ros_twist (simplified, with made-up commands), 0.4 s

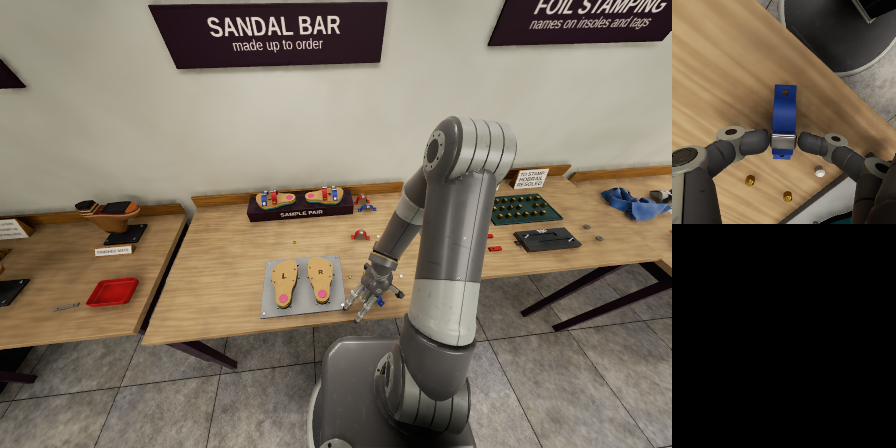R 386 0 844, 0 0 -100, -66 75 0, 28, tips 0 -27 158, 30 125 157, 0 24 160, -30 125 157. Base. Camera 18 156 1701, 65 -1 -76, -1 -100 0

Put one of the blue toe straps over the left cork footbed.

twist: {linear: {x: 0.000, y: 0.000, z: 0.000}, angular: {x: 0.00, y: 0.00, z: 0.00}}
gripper: {position: 0.009}
thumb: {thumb_x: 0.000, thumb_y: 0.006, thumb_z: -0.004}
index: {index_x: 0.000, index_y: -0.019, index_z: 0.016}
middle: {middle_x: 0.000, middle_y: -0.014, middle_z: -0.006}
ring: {ring_x: 0.000, ring_y: -0.014, ring_z: 0.011}
cmd_vel: {linear: {x: 0.000, y: 0.000}, angular: {z: 0.000}}
